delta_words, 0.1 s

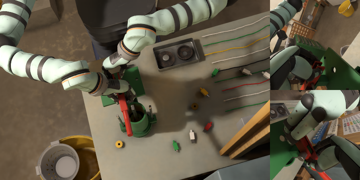R -127 972 293, 6 95 -30, 97 2 24, 14, tips 14 25 104, 21 51 105, 5 51 105. L -146 967 365, 5 95 -30, 97 2 23, 11, tips 13 -30 103, 20 -53 106, 5 -54 105. Base. Camera 1303, -9 94 32, 100 9 0

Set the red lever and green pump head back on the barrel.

R right 24 up 25 near 40 tipaway 0 close 14t508548463i494472485m499476486 L right 25 up 26 near 39 tipaway 0 close 11t509456466i494531482m499527482 B500500500
